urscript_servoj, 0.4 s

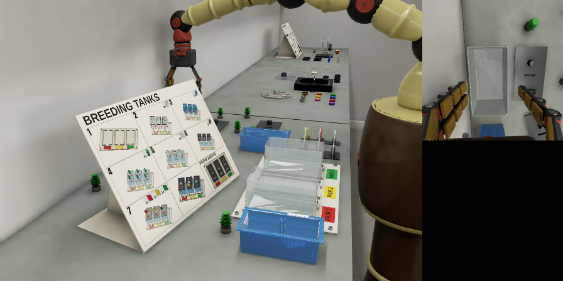R joints 8 62 7 41 0 70 81, 852 -115 120, -1 0 -100, -100 -1 1, 96. Torso joints 277. Base. Camera 299 1265 479, 29 -89 -34, -95 -31 -1
servoj([0.1389, 1.0814, 0.1249, 0.7077, -0.0046, 1.2292, 1.4203])
rq_move(69)
set_torso([0.277])
set_base([0.000, 0.000, 0.0000])

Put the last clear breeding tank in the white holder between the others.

servoj([0.1451, 1.1518, 0.1170, 0.6587, -0.0050, 1.2156, 1.4228])
set_base([0.000, 0.000, -0.0003])
